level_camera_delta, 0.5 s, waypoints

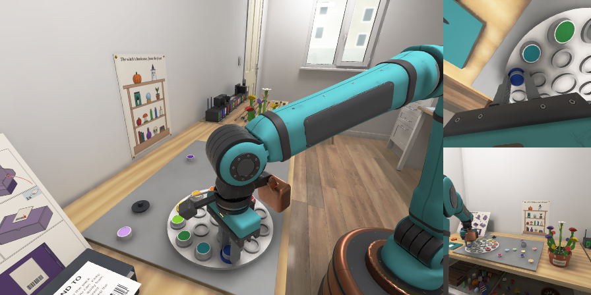R 25 375 304, 0 100 0, -57 0 82, 28. Camera 417, 1 42 91, 100 -2 0

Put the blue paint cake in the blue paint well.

R499498500500499500522
